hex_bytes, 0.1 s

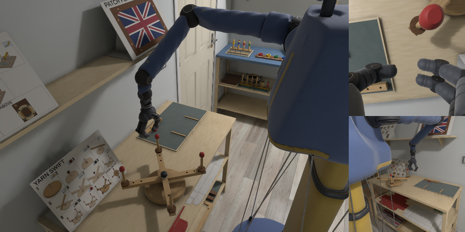R -183 943 1174, 1 100 -1, -65 0 -76, 33, tips 0 -28 159, 15 27 160, -15 27 160. Base. Camera 1112, -2 58 82, 100 4 0

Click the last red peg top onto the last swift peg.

75F70A8B580881374CC8A800800800800800800800800800800800800
